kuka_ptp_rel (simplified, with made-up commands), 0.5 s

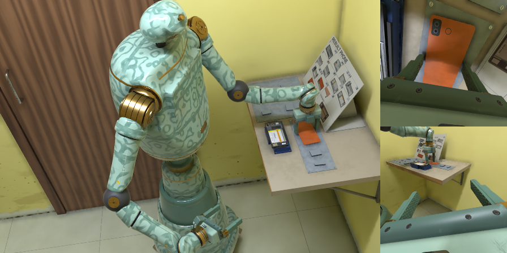R joints -14 38 -8 78 -61 77 -158, 323 -270 912, 46 88 -7, 87 -43 24, 110. L joints 33 -6 26 63 128 108 67, 491 312 843, 0 0 -100, 86 52 0, 83. Torso joints 460. Base. Camera 741 -1170 2285, -36 64 -68, 92 37 -14

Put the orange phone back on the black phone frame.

L: PTP_REL {A1 -0.06, A2 0.01, A3 0.12, A4 -0.09, A5 0.08, A6 -0.23, A7 0.05}
L: GRIP(79.6)
